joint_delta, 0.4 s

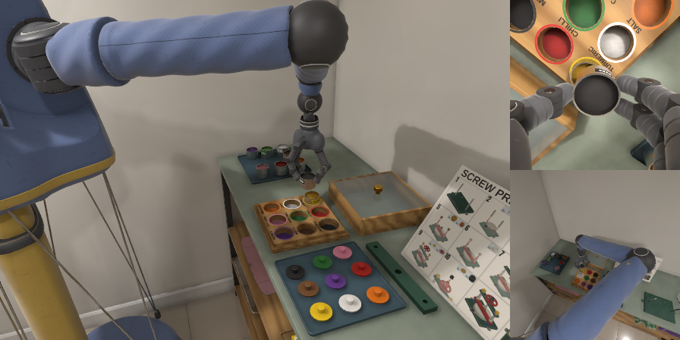R joints 99 56 -119 106 -68 -1 35, 704 -406 127, 0 1 -100, -24 97 1, 45, tips 0 -35 176, 15 33 178, -15 33 178. Torso joints 855. Camera -100 -1162 749, 53 70 -47, 77 -63 -6

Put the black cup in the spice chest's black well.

R511588487501493493480485t500509498i500492498m500492498 T503
